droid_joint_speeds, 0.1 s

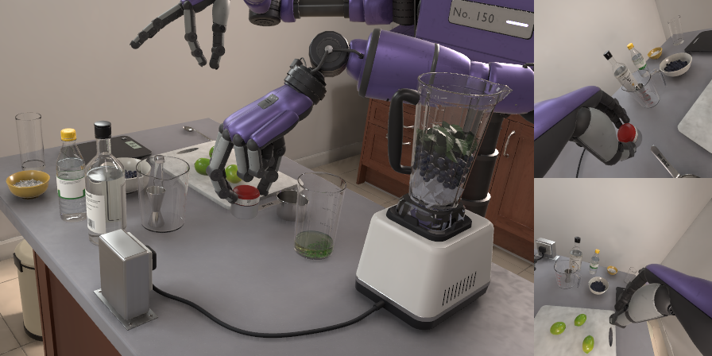R joints 75 57 -50 109 57 -89 65, 819 -442 304, 12 20 -97, 94 -34 5, 97, tips 33 57 223, 36 91 217, 8 268 178, -30 253 170, -67 216 148. L joints 87 8 -81 61 57 -65 42, 998 -16 131, 1 0 -100, -97 25 -1, 53, tips 26 -41 218, 42 -121 219, 11 -121 219, -17 -74 98, -39 -73 89. Torso joints 514. Camera 1731 846 682, -61 -67 -42, -76 65 8

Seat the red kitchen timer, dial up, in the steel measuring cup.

[0.00, -0.01, 0.00, -0.01, 0.00, 0.00, 0.00, 0.42, 0.000, 0.000, 0.000, 0.000, 0.000, 0.000, 0.000, 0.000, 0.000, 0.000, 0.000, 0.000, 0.000, 0.000, 0.000, -0.07, 0.28, 0.13, 0.65, 0.17, -0.03, -0.27, 0.77, 0.000, 0.000, 0.000, 0.000, 0.000, 0.000, 0.000, 0.000, 0.000, 0.000, 0.000, 0.000, 0.000, 0.000, 0.000, 0.000]
